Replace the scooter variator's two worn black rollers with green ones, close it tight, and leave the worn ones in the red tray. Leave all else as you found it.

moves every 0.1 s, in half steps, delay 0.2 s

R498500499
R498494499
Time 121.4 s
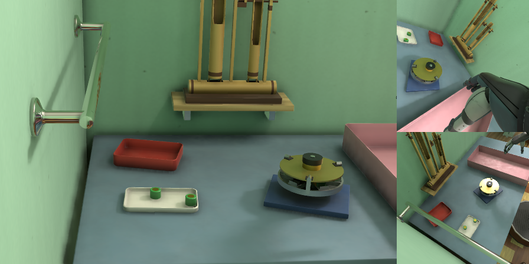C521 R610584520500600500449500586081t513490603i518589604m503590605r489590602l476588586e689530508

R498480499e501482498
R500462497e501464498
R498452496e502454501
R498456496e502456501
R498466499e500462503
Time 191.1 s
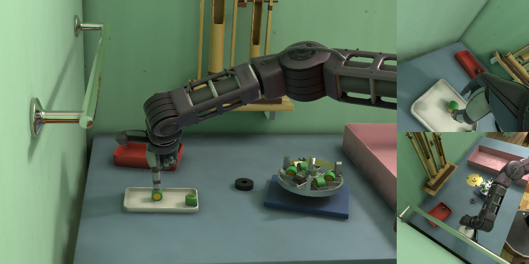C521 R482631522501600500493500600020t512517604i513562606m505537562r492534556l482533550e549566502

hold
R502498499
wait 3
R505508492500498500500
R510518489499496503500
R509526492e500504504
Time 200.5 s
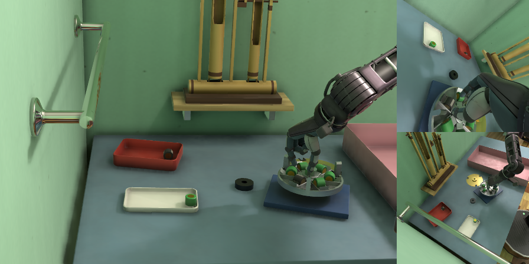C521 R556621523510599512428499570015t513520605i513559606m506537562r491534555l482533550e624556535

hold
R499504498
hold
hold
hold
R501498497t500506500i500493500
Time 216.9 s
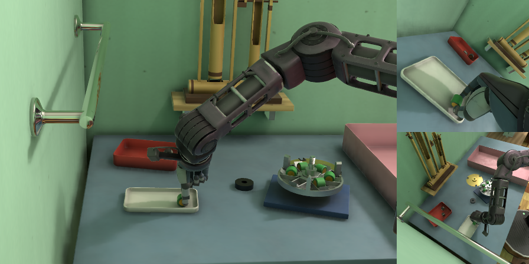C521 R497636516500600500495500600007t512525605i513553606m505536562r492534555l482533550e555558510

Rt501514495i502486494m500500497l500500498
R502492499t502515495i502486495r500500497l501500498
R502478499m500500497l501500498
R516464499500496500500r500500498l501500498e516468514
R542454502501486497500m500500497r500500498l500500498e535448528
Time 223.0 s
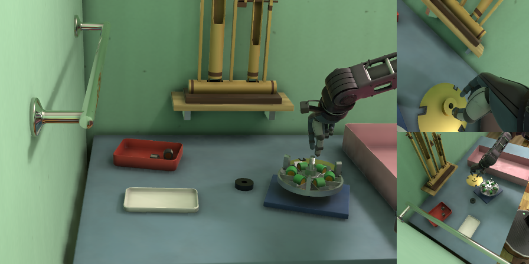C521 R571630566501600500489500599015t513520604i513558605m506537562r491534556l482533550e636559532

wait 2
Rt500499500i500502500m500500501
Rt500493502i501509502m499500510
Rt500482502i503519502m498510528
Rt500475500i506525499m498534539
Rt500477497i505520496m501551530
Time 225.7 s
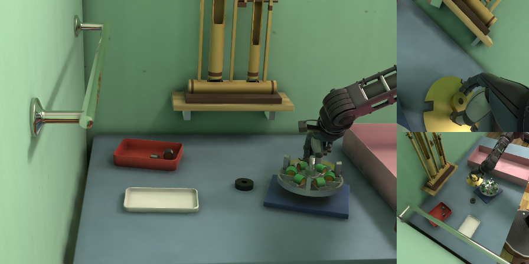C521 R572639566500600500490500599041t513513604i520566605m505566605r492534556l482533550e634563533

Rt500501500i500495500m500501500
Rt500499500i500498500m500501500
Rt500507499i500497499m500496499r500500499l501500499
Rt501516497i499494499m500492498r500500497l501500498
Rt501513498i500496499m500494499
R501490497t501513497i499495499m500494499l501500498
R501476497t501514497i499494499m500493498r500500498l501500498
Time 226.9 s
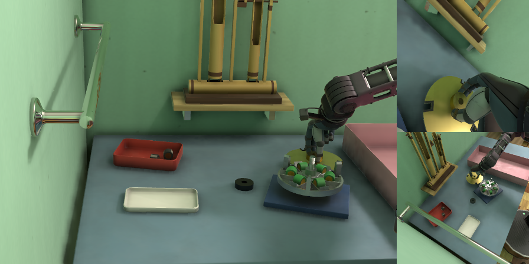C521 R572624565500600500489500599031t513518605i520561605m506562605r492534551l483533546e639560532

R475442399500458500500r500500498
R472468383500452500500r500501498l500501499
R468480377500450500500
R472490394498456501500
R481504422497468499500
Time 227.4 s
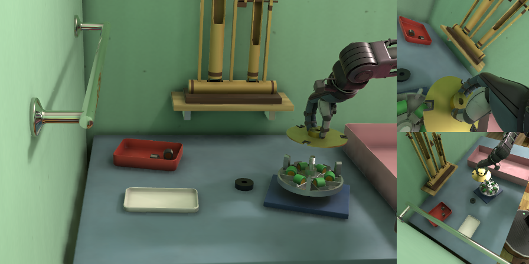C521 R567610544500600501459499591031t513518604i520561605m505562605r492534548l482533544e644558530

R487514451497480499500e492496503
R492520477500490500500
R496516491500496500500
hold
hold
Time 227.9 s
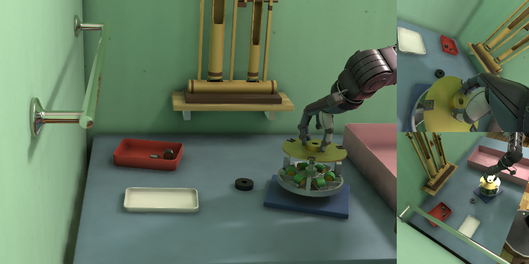C521 R563612530500600501441499581030t513518604i520561605m505562605r492534548l482534544e641558530

hold
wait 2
R499500498502500499500t500520494m500489496r500501499l500501499
R498500497503496498500
R498504497506496498500
R498508497
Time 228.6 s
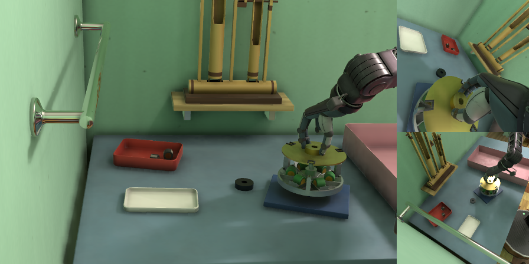C521 R563612530501600501440499580030t513518604i520561605m505562605r492535547l482534543e641558531

R498510497
R498510497
R499510498
R499510498
R499510498
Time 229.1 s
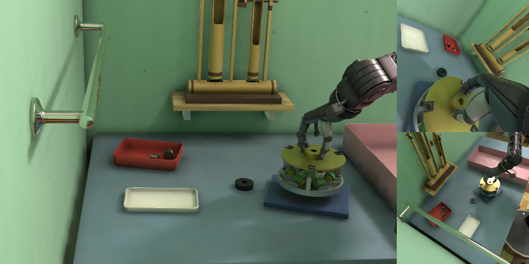C521 R563615530501600503439498580031t512518604i520561605m505562605r492535547l482535543e640558531

R499510498
R499510498
R499512498
R499512498
R499510498
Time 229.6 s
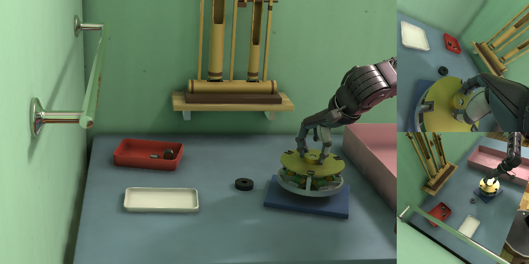C521 R563618530501600503439498580031t512518604i520561605m505562605r492535547l482535543e639559531

R499510498
R499510498
R499508498
hold
hold
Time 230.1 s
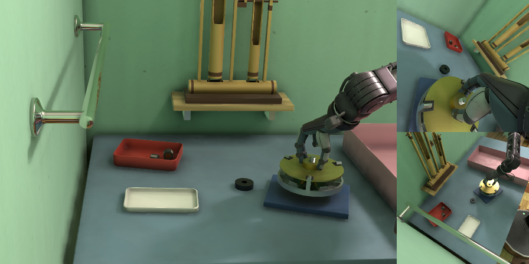C521 R562621530501600503440498580030t513518604i520561605m505562605r492535547l482535543e639560532

hold
Rt501511498i499495499m500495498
Rt500501500i500499500m500499500
Rt500498500i500502500m500502500
Rt500496500i500504500m500504500
Rt500491500i500509500m500509500r500500501l500500501
Rm500507500l500499504
Ri500504500m500504500r500499505
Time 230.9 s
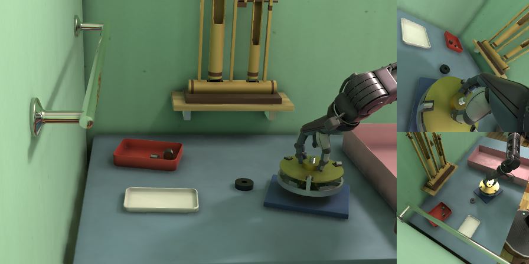C521 R562621530501600503440498580038t513515604i520564605m505565605r492535547l482535543e639560532

Rt500498500r500499504l500499502
R501492497l501499503
R501476497t500501500r500500502
R489458502500492500500
R470446510500476500500r500500502l500500502
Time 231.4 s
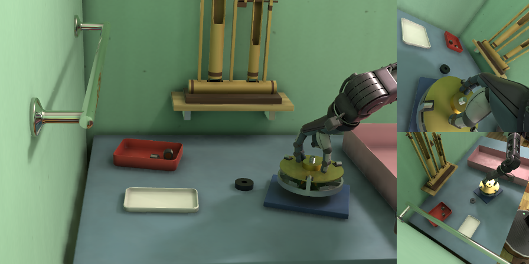C521 R563620530501600503440498580050t513508605i520570606m505571605r492534552l482533548e639560531

R449458516497460499500
R429484522497444499500r500500502e477480508
R418506527497434499500e458482513
R414514529498430501500e445486514
R416526528498430501500e433490515
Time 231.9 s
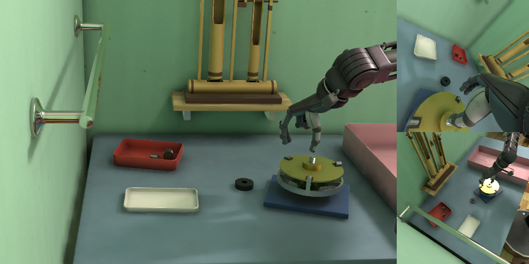C521 R551612534501600502417500556049t513508605i520570606m505571605r492534555l482533550e635555533

R418540527498432501500e419504514
R429560522498444501500e419516512
R450580515501464502500
R477580505501482502500
R494562499
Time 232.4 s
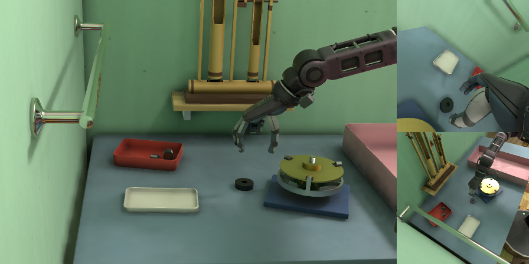C521 R531622541500600500400500505049t513509605i520570606m505571605r492534555l482533550e616557536

R501534497
R501514497
R501504497
hold
hold
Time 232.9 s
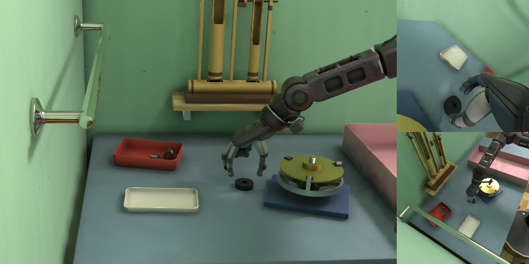C521 R530633541500600500400500500049t513509605i520570606m505571605r492534555l482533550e613561536

hold
R502512499502498499500
R501524502
R500530500
R501528497
R501516497
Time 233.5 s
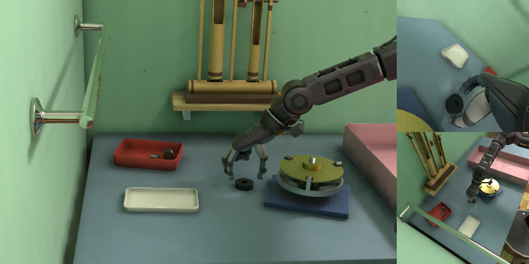C521 R530636542500600500400500499049t513509605i520570606m505571605r492534555l482533550e612564536

R501506497
hold
hold
Rt500505500i500495500m500495500
hold
Rt500505500i500495500m500495500
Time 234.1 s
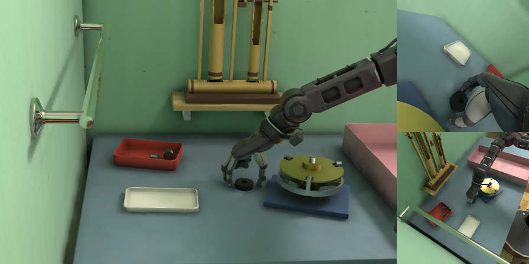C521 R530639542500600500400500499047t513509605i520569606m505570605r492534555l482533550e611565536

Rt500504500i500495500m500495500
Rt500504500i500494500m500495500
Rt500499500i500499500m500498500
Rt500507499i500497499m500498499
Rt501514497i499495498m500495498r500500497l500500498
Rt501520496i499492499m500492498l501500498
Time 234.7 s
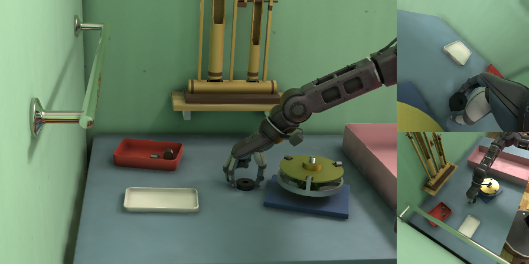C521 R530639542500600500400500499038t513513605i520563606m505563605r492534555l482533550e611565536

Ri499492499m500492498
R501490497i499490498m500491497r500500498l501500498
R501476497m500490497r499500498
R502450496500496500500r499500498l500500498
R507422496500490500500e523468499
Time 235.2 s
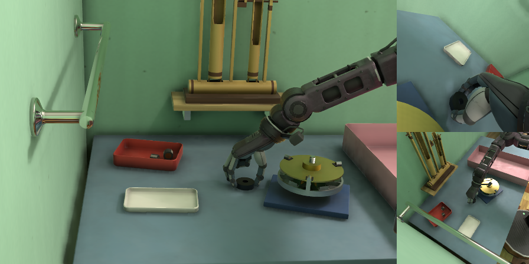C521 R530638542500600501400500499035t513515604i520562605m505563605r492534552l483533547e612564536

R522410490500472500500m500491498r500500498l500500498e537466498
R545414481500448500500e550482496
R560434475500428500500
R569452474500416500500r500501498l500501499
R569468474499416498500
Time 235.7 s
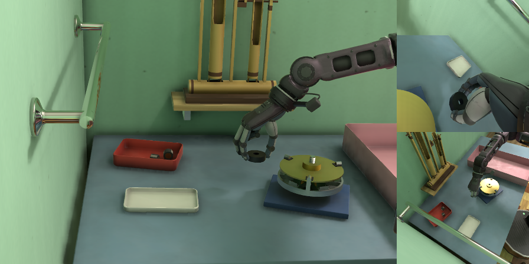C521 R538618539500600501406500466035t513515604i520562605m505563605r492534549l482533545e622559535

R568474473499416498500
R566476474499416498500e506496498
R566478474499416498500t502518496r500501499l500501499e500494500
R561484477499424498500e497484499
R549498480499440498500e494470499
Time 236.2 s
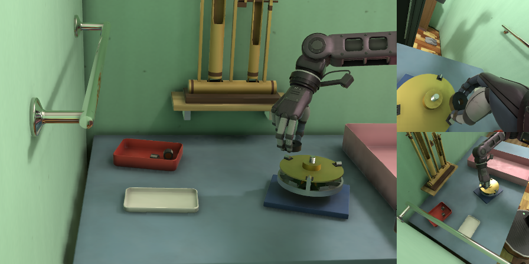C521 R555611533499600501453500412035t513515604i520562605m505563605r492535548l482534544e626559535

R533508486499458498500e490468499
R516516492499478498500e493486500
R507514496e496498500
R502508499
hold
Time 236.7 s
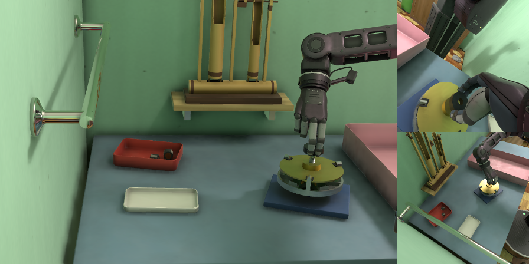C521 R563613530500600500484500401035t513515604i520562605m505563605r492535547l482535543e625555535

hold
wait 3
R498500497
R498502497
R499504498
R501506497
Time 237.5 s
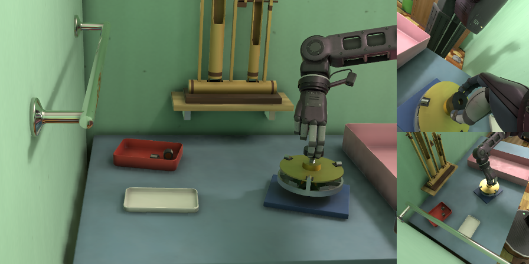C521 R563614530500600500483500401035t513515604i520562605m505563605r492535547l482535543e624555535

R501508497
R501508497
R499508498t500518496i499491499r500501500
R501506497
hold
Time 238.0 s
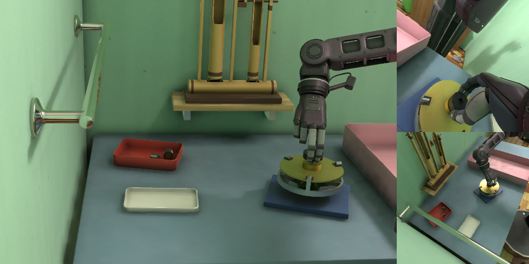C521 R563616530500600500483500401035t513515604i520562605m505563605r492536547l482535543e624556535

hold
R501500497500514500500
R501500497500536500500
R499500498503570501500
R500500500502600499500
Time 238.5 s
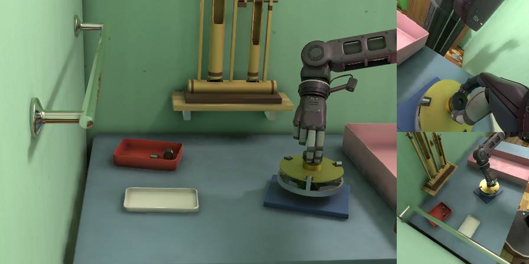C521 R563616530500600500473500404035t512515604i520562606m505563605r492536547l482535543e627556535

R500500500500616500500e593508471
R500500500500620500500
R500500500501610502500
R500500500501598502500t503518496
R500500500500594500500
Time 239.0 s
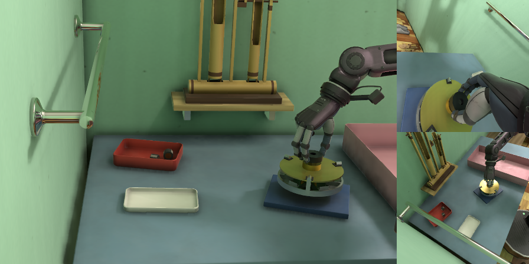C521 R563616530501600500406501466035t512516604i520563606m505564605r492536547l482535543e647559528

R500500500500592500500
R500502500502594499500
R499502498502600499500
R499500498502606499500
R500500500502594499500
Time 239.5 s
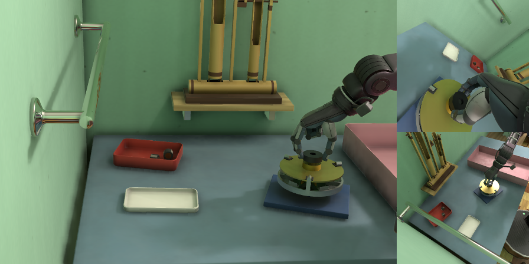C521 R563616530501600500412501547035t513516604i520563606m505564605r492536547l482535543e649560527

R500500500502568499500
R500500500502550499500
R498500497500544500500e448470515
R498500497500544500500e439438513
R499500498499548498500e419412504
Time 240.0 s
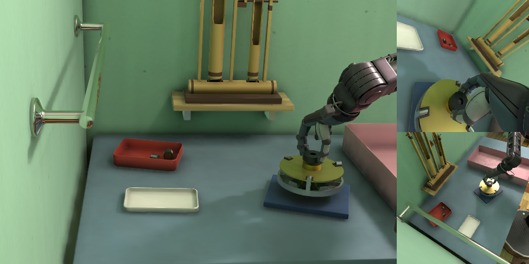C521 R563616530500600500454500589035t513516604i520563606m505564605r492536547l482535543e635556533

R499500498499560498500e399398494
R500500500502566499500e390406485
R500500500502558499500e413436483
R499500498500542500500e444464486
hold
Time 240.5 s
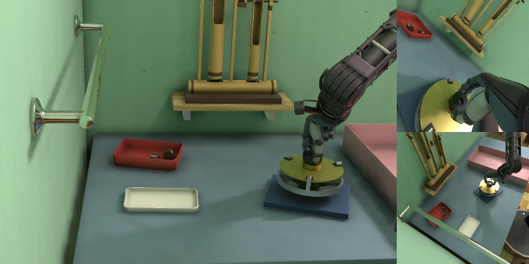C521 R562616530500600500506500600035t513516604i520563606m505563605r492536547l482535543e612535531

R501500497499506498500
hold
R499500498
Rt502516497i499491498
R499500498500498500500t501507499i499496499m500496499
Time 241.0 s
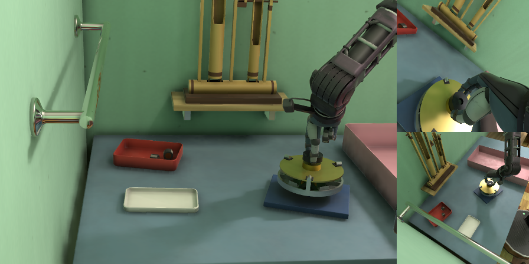C521 R562616530501600500511500599035t513516604i520563606m505563605r492536547l482535543e609533530

R499500498500496500500t500499500i500501500m500501500
R501500497500494500500t500498500i500503500m500503500
R501500497500490500500t500496500i500505500m500505500
R499500498498460501500t500496500e550520508
R500500500497420499500t500497500i500504500m500502500r500499501l500500501e609548513
R502500499496392500500i500502500r500500503l500499503e649578506
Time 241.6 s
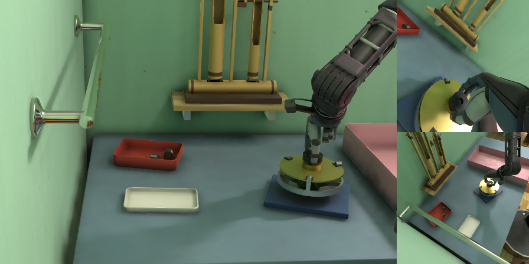C521 R562617530501600499498501600044t513511605i520567606m505568605r492536547l482535543e613534531

R501500497497386499500i500501500r500498505e655598493
R498498497497388499500i500499500r500499503l501499504e635598480
R499498498499394498500t499500500r500498503l501499503e595580474
R499498498499396498500r500499503l501499503
R498500501500400500500e535532487
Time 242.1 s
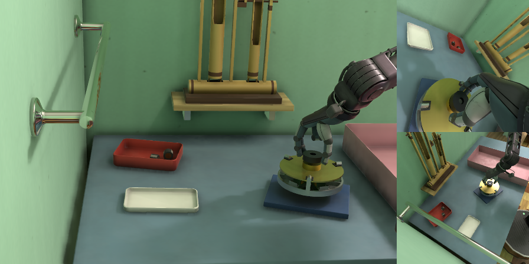C521 R563617530504600497423505564046t513510605i520569606m505568605r492534551l482533547e645555529

R497498499500402500500
R499500498499402498500r500500501l500500501
R497498499501398497500r500500501e468496516
R498500497501392497500
R500500496501386497500
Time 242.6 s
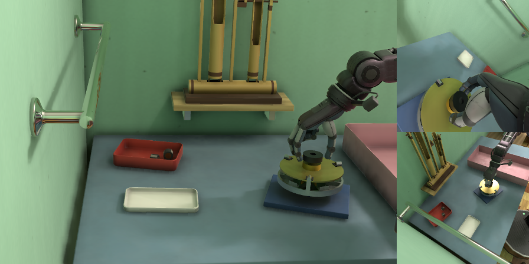C521 R563617530506600501402506482046t512510604i520568606m505568605r492534555l482533550e645558529

R500498496503382498500
R498498494504382500500e417486523
R500500496504384500500
R501500497503384498500e417468511
R500500496504382500500e406436501
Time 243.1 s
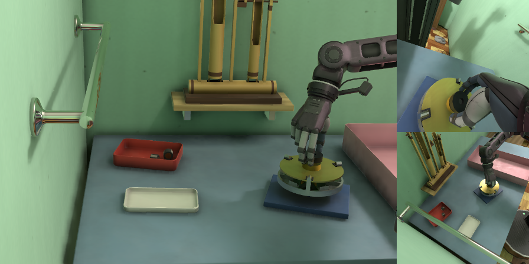C521 R563617530503600509463509408046t512510604i520568606m505568605r492534555l482533550e627556534

R499498498504384500500e400412489
R502498499504384502500e408414479
R504498500504386502500e424430475
R504498500504396502500e445452478
R502498499501410502500e463470483
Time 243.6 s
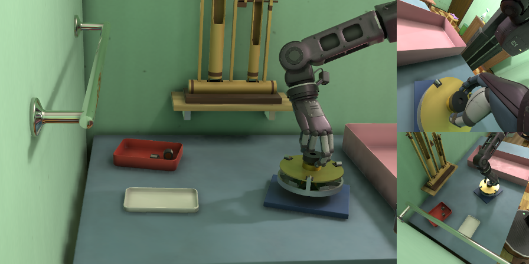C521 R562617530492599509560513421046t512510604i520568606m505568605r492534555l482533550e604538532

R502500499501432502500
R500500500501452502500
R499500498500472500500
R501498497500488500500
hold
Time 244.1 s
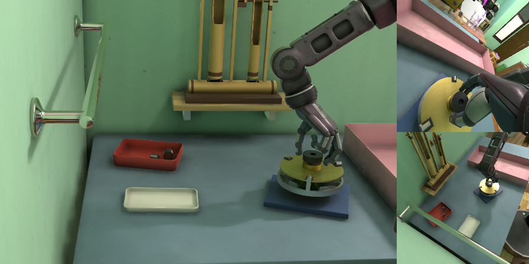C521 R563617530486599503595515473046t512510604i520568606m505568605r492534555l482533550e600534529

hold
R499500498
Rt500508500i500492500m500491500
Rt500503500i500499500m500498500
Rt500501500i500498500m500498500
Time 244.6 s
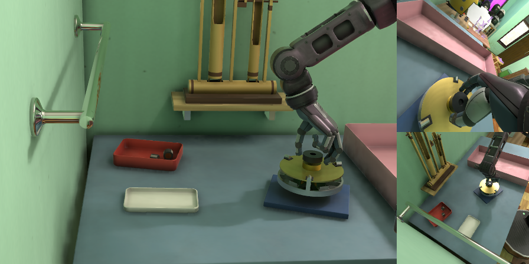C521 R563617530486599503596515475042t512511605i520566606m505566605r492534555l482533550e600534529

Rt500504499i499497499m500497499
Rt501511498i499493499m500493498r500501499l500501498
Rt501518497i499490499m500490498r500500497l500500498
R500498496500514500500t502518497i499490499m500491498l501500498e499496498
R500498496500556500500t502518496i499490498m500490497r500500498l501500498
R500498496500596500500r500500498
R498500497500616500500t501518496r500500498l500500498
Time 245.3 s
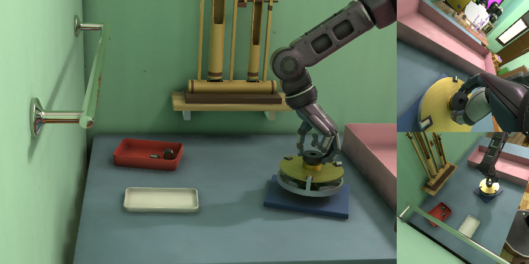C521 R563617530487599505591514460036t513515604i520563606m506563605r492534552l483533547e600534529

R497500495500618500500r500500498l500500498e561534518
R497498495500620500500e582552521
R496498498500620500500m499491498r500500498l500500498e592560517
R496498498502620499500e598562508
R496498498502620499500e597558499
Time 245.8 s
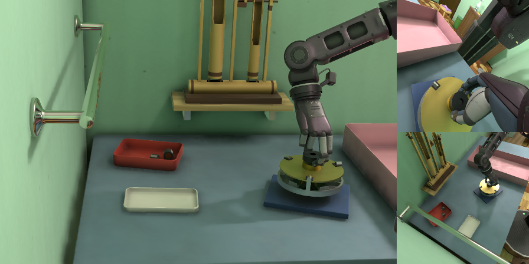C521 R563617530498599514512514402036t512515604i520563605m506563605r492534550l482533545e616544534

R497500499500618500500r499501499l500501499e590552492
R498500501500620500500
R498500501500620500500
R498500501500618500500
R498500501500616500500r500501499l500501499
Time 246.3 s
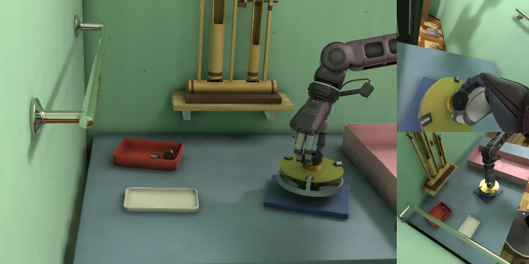C521 R562617530512599509420515442036t512515604i520563605m505563605r491534548l482534543e637555532

R498500501500616500500e536524489
R500500500500616500500
R501500502500616500500
R501500502500616500500
R501500502500618500500e456482517
